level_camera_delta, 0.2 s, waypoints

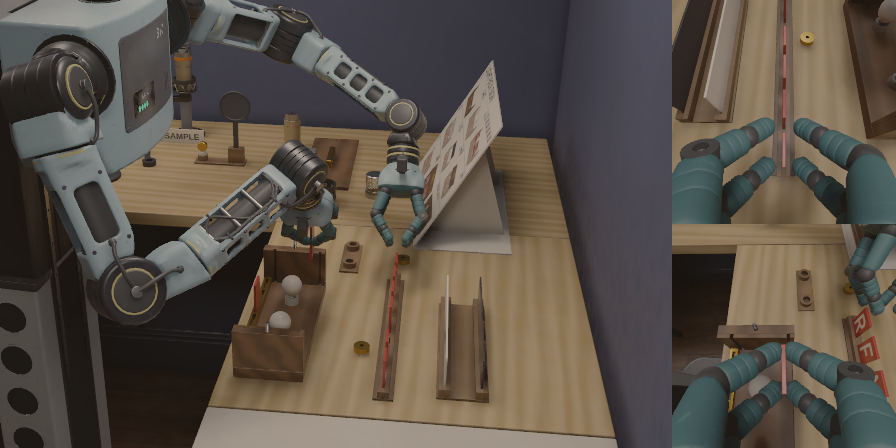R -30 733 1470, 8 77 64, 99 -1 -11, 0, tips 19 -8 130, 19 7 131, -19 8 131, -19 -8 131. L 121 792 1562, -7 77 -64, -99 0 11, 14, tips 18 15 131, 19 -15 131, -19 -15 131, -19 15 131. Base. Camera 895, 1 44 90, 100 -1 0

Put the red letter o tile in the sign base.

R441503530501499501500t500508497i500487494m500487494r500513494 L500500500500500500501t500501500i500500499m500499500r500500500 B500500500
